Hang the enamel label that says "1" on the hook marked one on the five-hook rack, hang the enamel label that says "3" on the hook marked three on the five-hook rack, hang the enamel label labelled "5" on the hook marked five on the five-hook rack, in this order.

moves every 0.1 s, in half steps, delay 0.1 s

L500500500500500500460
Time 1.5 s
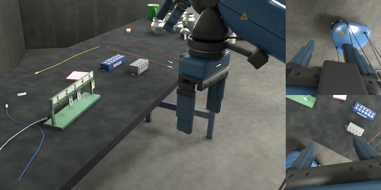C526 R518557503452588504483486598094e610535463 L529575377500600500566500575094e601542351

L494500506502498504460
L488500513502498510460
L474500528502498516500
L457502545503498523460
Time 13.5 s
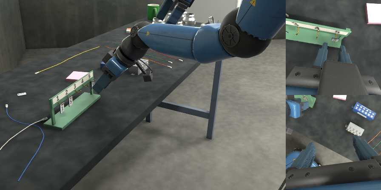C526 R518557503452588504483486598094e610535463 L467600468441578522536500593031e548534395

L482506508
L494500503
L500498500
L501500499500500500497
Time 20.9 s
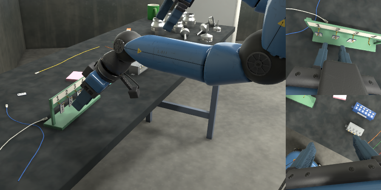C526 R518557503452588504483486598094e610535463 L459599438441577522535500594031e556542376

hold
hold
L492504503
L479510508
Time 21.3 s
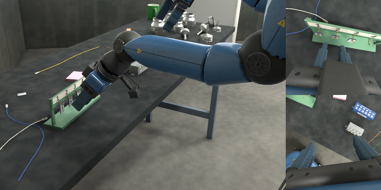C526 R518557503452588504483486598094e610535463 L459599438441578522535500594031e556542376

L471512511
L471512511500500500497
L482506508
L494500503
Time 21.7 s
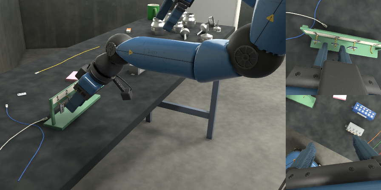C526 R518557503452588504483486598094e610535463 L453601440441578522535500594031e550540379

hold
hold
L500500500500500500497
hold
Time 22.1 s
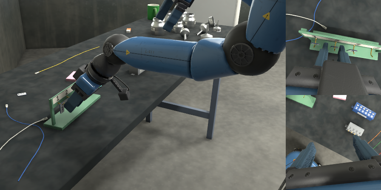C526 R518557503452588504483486598094e610535463 L452601440441577522535500594028e549540380

L500500500500500500497
L500498500
L500498500500500500497
hold
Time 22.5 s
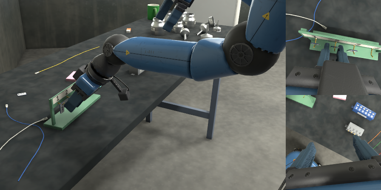C526 R518557503452588504483486598094e610535463 L452602440441578522535500594022e549540380

L501500499500500500497
hold
L500500500
hold
L499502501
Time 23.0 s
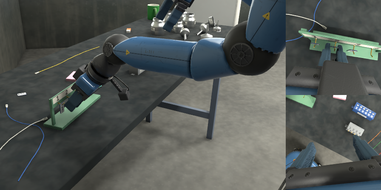C526 R518557503452588504483486598094e610535463 L452601440441578522535500594018e549540380

hold
hold
hold
L501500499495500487500
L506498497489500473500
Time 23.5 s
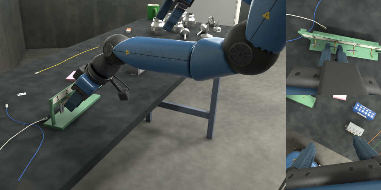C526 R518557503452588504483486598094e610535463 L452601440441577522535500594018e549539380

L508498497488500469500
L508496497489500468500
L510496496489500468500
L510494496489500471500
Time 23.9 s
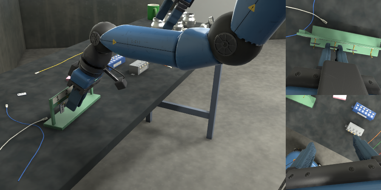C526 R518557503452588504483486598094e610535463 L454601440459590515535500594018e542536385

L508492497491502478500
L507492498493502485500
L508492497497500492500
L508492497
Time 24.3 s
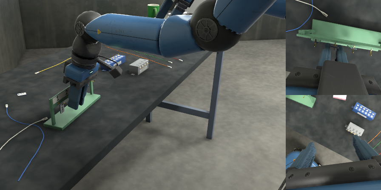C526 R518557503452588504483486598094e610535463 L455600439476597509536500593018e535531389

L507492496
L508490497
L513488504
L519488515
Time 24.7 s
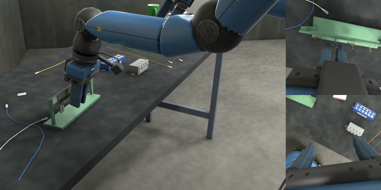C526 R518557503452588504483486598094e610535463 L457598438477597509536500593018e536532388

L523492533
L525496552
L526498563
L526498566
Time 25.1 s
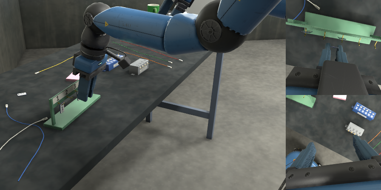C526 R518557503452588504483486598094e610535463 L463596447477597509535500594018e538531392

L526498566
L524498564
L521500556500500500500
L514502544
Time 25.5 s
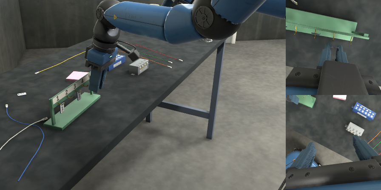C526 R518557503452588504483486598094e610535463 L467596460477597509535500594018e537527399

L506502528
L499502516
L499502507
hold
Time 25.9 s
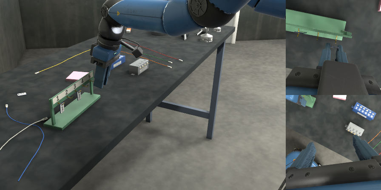C526 R518557503452588504483486598094e610535463 L469597467477597509535500594018e535524404

hold
L500502500
L497506500
L493506502
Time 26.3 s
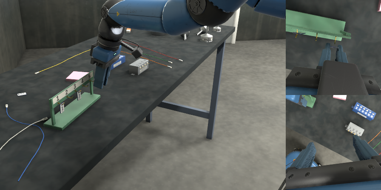C526 R518557503452588504483486598094e610535463 L469598468477597509535500593018e535523405

L492508503
L493508504
L496506502501500501500
L493504502503500506500
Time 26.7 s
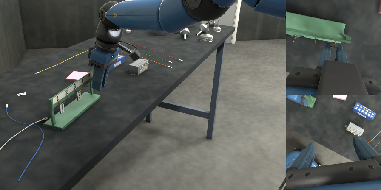C526 R518557503452588504483486598094e610535463 L467600468477597509536500593018e533521406

L494504500503500511500
L494504503506500517500
L492504503509500522500
L490502504511500527500
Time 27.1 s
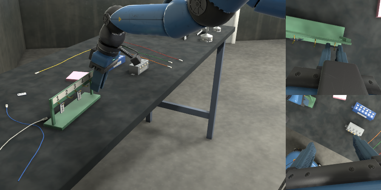C526 R518557503452588504483486598094e610535463 L465601469465593514535500594018e537525403

L492502503511500527500
L493502502511500527500
L496502502509500525500
L499500501505500515500
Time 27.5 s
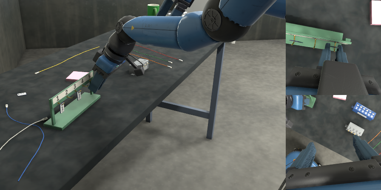C526 R518557503452588504483486598094e610535463 L464601469447583520535500594018e544531398

hold
hold
hold
L499500499500500500513
hold
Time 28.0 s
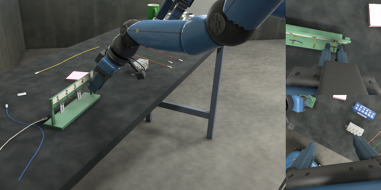C526 R518557503452588504483486598094e610535463 L464601470446581521536500593018e544531398

hold
hold
hold
hold
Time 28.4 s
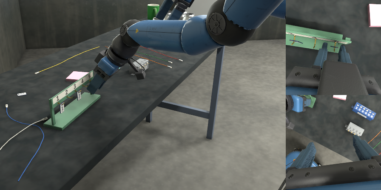C526 R518557503452588504483486598094e610535463 L463601470445581521536500593031e544531398

L504498498
L513496495
L525490491500500497500
L536480485498500496500
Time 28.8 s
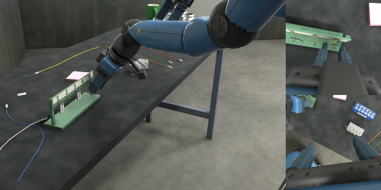C526 R518557503452588504483486598094e610535463 L465601469446582520535500594031e545532397

L539464482497500494540
L532446481497500494540
L524434481498500493540
L518430481498500493540
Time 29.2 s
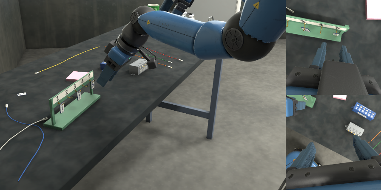C526 R518557503452588504483486598094e610535463 L474589464450584519536500593051e552537390

L512436484497500494540
L510448487497500494529
L508460491
L504474496
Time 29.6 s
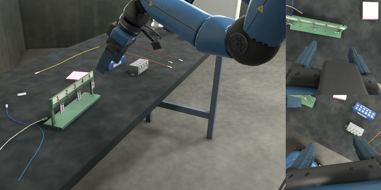C526 R518557503452588504483486598094e610535463 L476577461453586518536499593094e553538389

L503486497
hold
hold
hold
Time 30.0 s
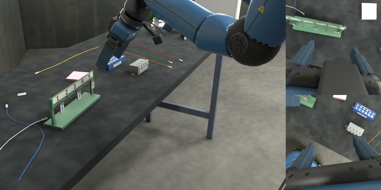C526 R518557503452588504483486598094e610535463 L477576461453586518536500593094e553538389

hold
hold
hold
hold
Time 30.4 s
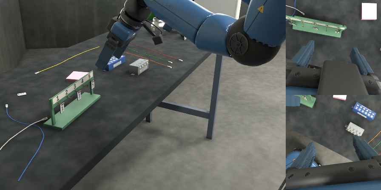C526 R518557503452588504483486598094e610535463 L477576461453586518536500593094e553538389

hold
hold
hold
hold
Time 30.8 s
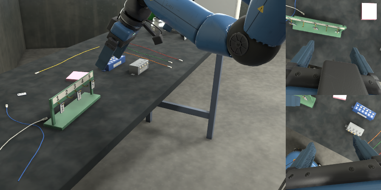C526 R518557503452588504483486598094e610535463 L477576461453586518536500593094e553538389

done
